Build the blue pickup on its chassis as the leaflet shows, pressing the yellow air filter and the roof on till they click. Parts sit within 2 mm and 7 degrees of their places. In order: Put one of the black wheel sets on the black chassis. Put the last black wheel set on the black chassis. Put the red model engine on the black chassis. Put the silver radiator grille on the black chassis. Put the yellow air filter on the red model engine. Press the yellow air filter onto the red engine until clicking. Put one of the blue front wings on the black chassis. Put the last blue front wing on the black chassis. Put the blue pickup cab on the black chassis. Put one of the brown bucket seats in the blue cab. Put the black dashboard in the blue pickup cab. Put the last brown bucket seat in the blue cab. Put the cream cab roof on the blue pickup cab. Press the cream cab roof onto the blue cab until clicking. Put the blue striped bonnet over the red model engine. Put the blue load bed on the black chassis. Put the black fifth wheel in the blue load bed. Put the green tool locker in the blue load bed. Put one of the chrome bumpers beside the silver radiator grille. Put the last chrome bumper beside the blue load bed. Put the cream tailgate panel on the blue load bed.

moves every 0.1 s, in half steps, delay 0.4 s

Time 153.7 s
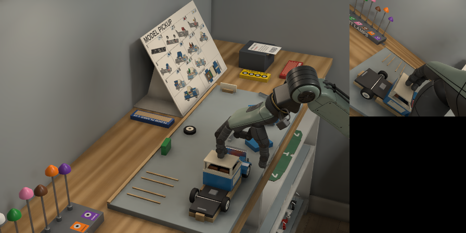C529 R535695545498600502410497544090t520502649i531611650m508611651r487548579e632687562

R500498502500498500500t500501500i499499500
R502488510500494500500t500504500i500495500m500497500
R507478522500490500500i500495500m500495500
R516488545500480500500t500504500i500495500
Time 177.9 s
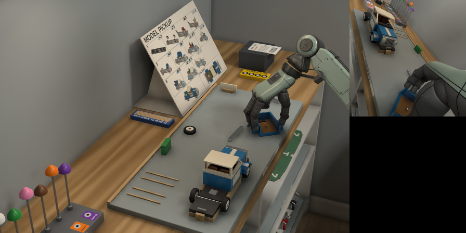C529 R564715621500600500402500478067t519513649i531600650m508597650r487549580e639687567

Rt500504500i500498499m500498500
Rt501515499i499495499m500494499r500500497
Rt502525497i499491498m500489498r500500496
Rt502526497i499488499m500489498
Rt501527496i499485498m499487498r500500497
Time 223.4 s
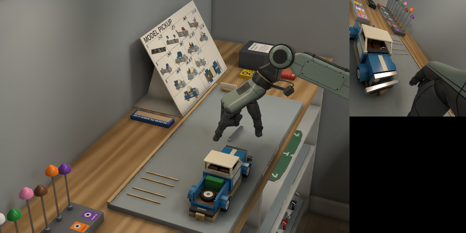C529 R537710597499600501403499477075t520492648i519621650m508552590r487548579e640665566

R502504550500448498500
R500502536500460498500
R501502520500476498500
R502500508500490498500
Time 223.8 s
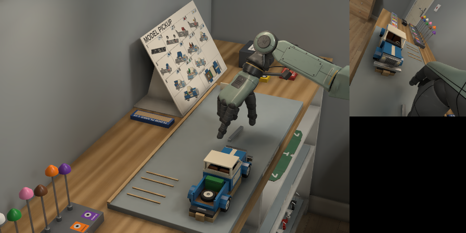C529 R538711609499600500424499436075t520492648i519621650m508552590r487548579e625663578

hold
hold
hold
R500520500
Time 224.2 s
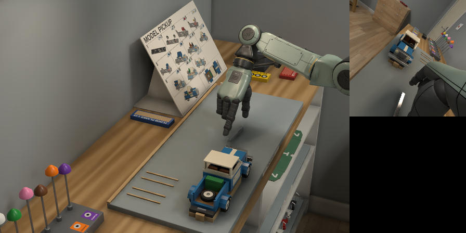C529 R538712618499600499447499415075t520492648i519621650m508552590r487548579e614659589

R500536500502502500500
R500538500
R500532498
R500520500
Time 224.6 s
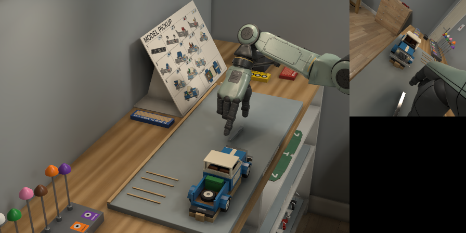C529 R538712618500600499448499415075t520492648i519621650m508552590r487548579e614658590

R500506500
hold
hold
Rt500503500i500499500
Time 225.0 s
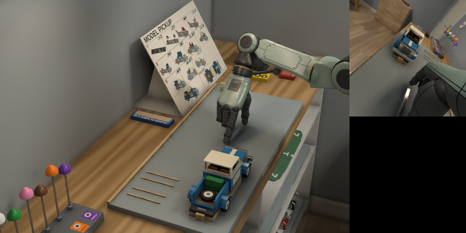C529 R538720618500600500447500415075t520492648i519621650m508552590r487548579e614659589

Rt500506500i500496500
Rt500506500i500496500
Rt500506500i500495500
Rt500506500i500495500
Rt500506500i500495500
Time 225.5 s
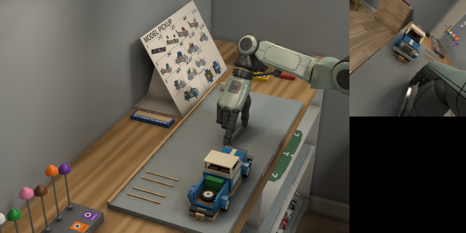C529 R538720618500600500447500415073t520494649i520619650m508552590r487548579e614659589

Rt500506500i500496500
Rt500502500i500499500
Rt500506501i500495501m500500499
Rt500511501i501488501m500500496r500500497
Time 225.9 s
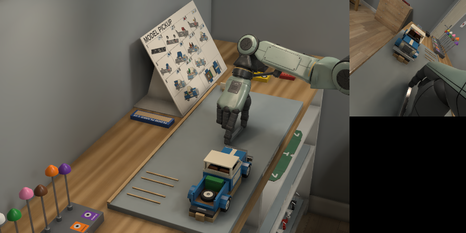C529 R538720618500600500447500415061t520502649i520612650m508552590r487548579e614659589

Rt500516500i501483501r500500496
Rt500516500m500500496
Rt500516500m500500496r500500497
Rm500500496r500500497
Rm500500496r500500497
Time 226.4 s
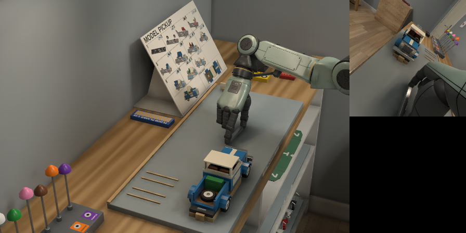C529 R538720618500600500447500415058t520504649i520611650m508552587r487549578e614659589

R500498500m500500496r500501497
R500482500t501516500m500500496r500501497
R498462494500502500500
R493438478500510500500m500501497r500501497
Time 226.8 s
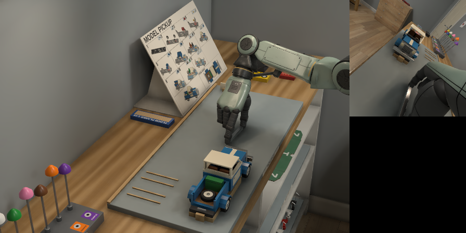C529 R538720618500600500447500415058t520505649i520610650m508552582r487549574e614659589

R488422455500518498500
R479424429500530500500
R472438407500538500500m500501499r500502498
R468454395498542500500
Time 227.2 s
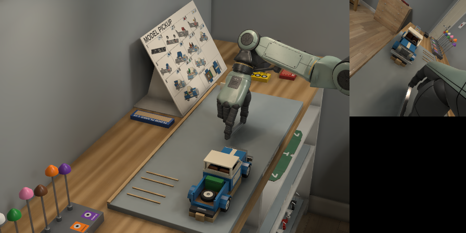C529 R538715617500600500446500416058t520505649i520610650m508553578r487550570e615659589

R467466392498546500500
R466476396498546502500
R468482397498544502500
R470486401498542502500
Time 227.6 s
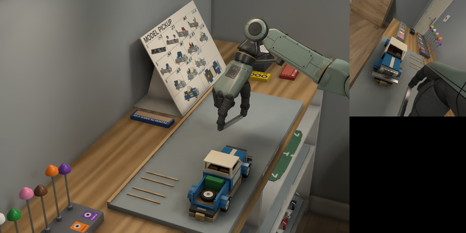C529 R533699600501600501427501431058t520505649i520610650m508554576r487551568e620662580

R470486405500540502500
R470488407500538502500
R470488407498538502500
R472488407498540502500
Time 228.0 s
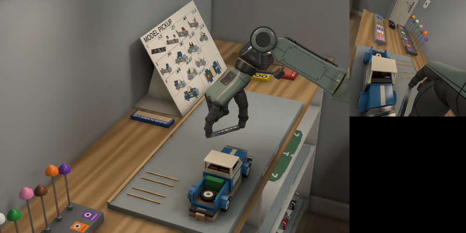C529 R526694577501600500408501460058t520505649i520610650m508554576r487552567e628664570

R472490409500540502500
R472494407500538502500
R470502405498540502500
R468510401498542500500
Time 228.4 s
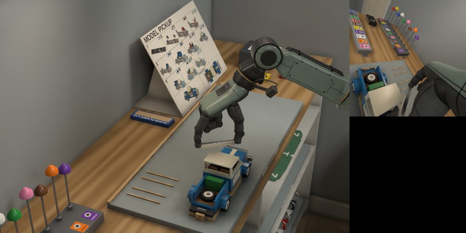C529 R520691557501600500401501489058t520505649i520610650m508554576r487552567e630664566

R470526403498542500500
R474546415500536502500
R481562439500526502500
R491568470498514500500
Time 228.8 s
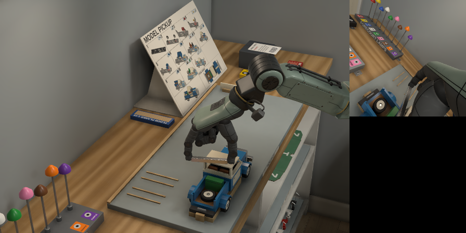C529 R513691536500600500402500520058t520505649i520610650m508554576r487552567e622663561

R498564490
R500556500
R500538502
R500516502
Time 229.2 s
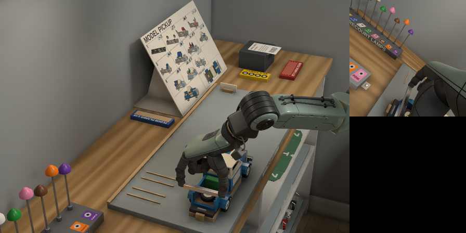C529 R508702519500600501409500543058t520505649i520610650m508554576r487552567e613660551

hold
hold
R502500502
hold
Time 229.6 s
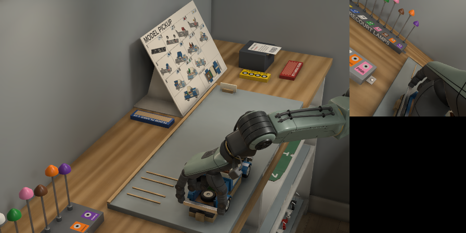C529 R508712519500600500410500543058t520505649i520610650m508554576r487552567e613660551

R502500502
R504502504500500502500
R504504506
R502504504
